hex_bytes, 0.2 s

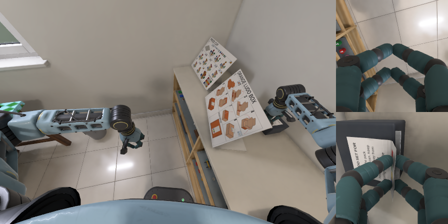R 593 540 378, 30 95 6, -93 31 -18, 0, tips 19 -6 132, 19 9 132, -19 8 131, -19 -7 131. L -162 535 224, 0 100 0, -100 0 7, 0, tips 18 7 130, 19 -6 130, -19 -8 130, -19 5 130. Base. Head 4 52. Camera 1447, 0 79 62, 100 0 0

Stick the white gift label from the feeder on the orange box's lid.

7FF7CF766800800800FFF8008127F180081A7FA80080F8028007F2802800800800800800800FFF800800800800800800800800800800800800800800800800800
